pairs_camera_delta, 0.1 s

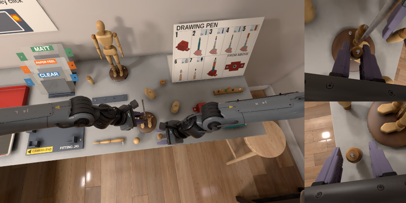R 37 165 693, -56 36 75, -11 -93 36, 48. L -49 78 679, 59 13 80, 29 89 -35, 21. Base. Camera 1530, 0 -36 -93

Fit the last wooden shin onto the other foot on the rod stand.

R: position x=+0 y=+0 z=+0 | L: position x=+0 y=+1 z=+3 grip=-21 | base forward=+0 left=+0 turn_left=+0.0
